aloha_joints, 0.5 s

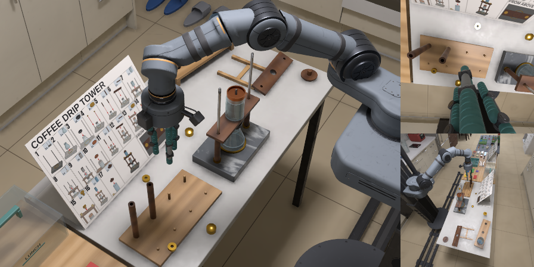R joints 11 -60 52 60 -23 80 -26, 524 337 245, 0 0 -100, 79 -62 0, 40. Torso joints 830. Base. Camera -72 1076 1369, 37 -56 -74, -83 -56 0
[0.189, -1.052, 0.910, 1.044, -0.395, 1.404, -0.445, 0.31, 0.830, 0.000, 0.000, 0.000]

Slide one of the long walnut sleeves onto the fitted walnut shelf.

[0.185, -1.049, 0.913, 1.040, -0.396, 1.406, -0.445, 0.31, 0.830, 0.000, 0.010, 0.000]
